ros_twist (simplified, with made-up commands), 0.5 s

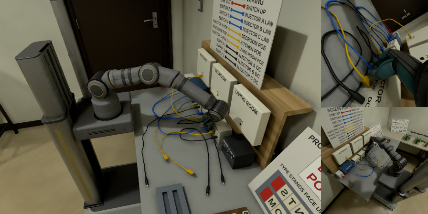R 536 -164 792, 13 2 -99, -5 100 1, 6, tips 13 31 103, 22 49 105, 5 51 107. Base. Camera 229 -864 1455, 9 81 -58, 98 -16 -7

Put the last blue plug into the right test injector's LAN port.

twist: {linear: {x: -0.001, y: 0.000, z: 0.000}, angular: {x: 0.00, y: 0.00, z: 0.00}}
gripper: {position: 0.009}
thumb: {thumb_x: -0.013, thumb_y: -0.076, thumb_z: 0.048}
index: {index_x: 0.012, index_y: 0.045, index_z: 0.022}
middle: {middle_x: 0.003, middle_y: 0.053, middle_z: 0.030}
cmd_vel: {linear: {x: 0.000, y: 0.000}, angular: {z: 0.000}}
